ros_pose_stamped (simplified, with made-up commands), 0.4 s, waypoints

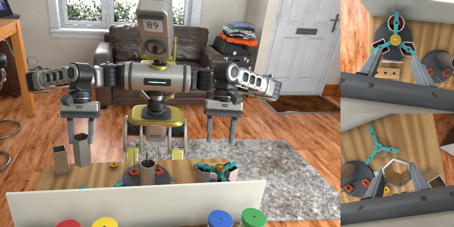R 493 -229 189, 33 2 -94, 5 -100 0, 47. L 496 210 217, 34 -1 -94, -3 -100 1, 60. Base. Camera 1234 11 675, -89 4 -45, 2 100 6
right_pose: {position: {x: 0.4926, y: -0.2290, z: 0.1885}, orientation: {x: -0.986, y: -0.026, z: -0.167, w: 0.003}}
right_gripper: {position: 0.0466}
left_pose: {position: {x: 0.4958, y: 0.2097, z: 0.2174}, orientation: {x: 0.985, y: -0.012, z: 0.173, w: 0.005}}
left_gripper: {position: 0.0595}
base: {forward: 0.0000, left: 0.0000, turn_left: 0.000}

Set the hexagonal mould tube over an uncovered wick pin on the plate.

right_pose: {position: {x: 0.4452, y: -0.1028, z: 0.2394}, orientation: {x: -0.952, y: -0.256, z: -0.162, w: 0.042}}
right_gripper: {position: 0.0362}
left_pose: {position: {x: 0.4959, y: 0.2097, z: 0.2173}, orientation: {x: 0.985, y: -0.012, z: 0.173, w: 0.005}}
